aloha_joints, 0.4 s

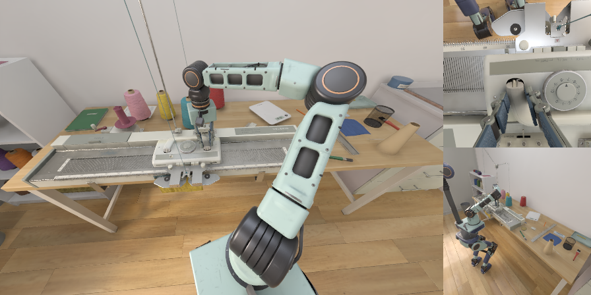R joints 61 55 96 109 -55 85 53, 451 -1 75, -1 -2 -100, 8 100 -2, 30. Torso joints 248. Base. Camera -7 104 526, 64 -25 -72, -36 -93 0
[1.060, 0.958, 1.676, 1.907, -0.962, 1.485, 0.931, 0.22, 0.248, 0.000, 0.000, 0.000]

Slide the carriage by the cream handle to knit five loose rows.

[0.685, 0.950, 1.548, 1.729, -0.964, 1.469, 1.074, 0.11, 0.249, 0.000, 0.000, 0.000]
